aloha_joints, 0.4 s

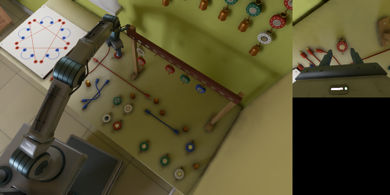R joints 5 59 14 57 -13 66 -140, 734 13 57, -1 0 -100, -53 -85 0, 58. Torso joints 434. Base. Camera 188 -454 1131, 32 17 -93, 45 -90 -1
[0.094, 1.023, 0.246, 0.995, -0.225, 1.154, -2.448, 0.52, 0.434, 0.000, 0.000, 0.000]

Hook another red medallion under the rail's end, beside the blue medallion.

[0.098, 1.040, 0.242, 1.030, -0.231, 1.104, -2.443, 0.52, 0.434, 0.000, 0.000, 0.000]
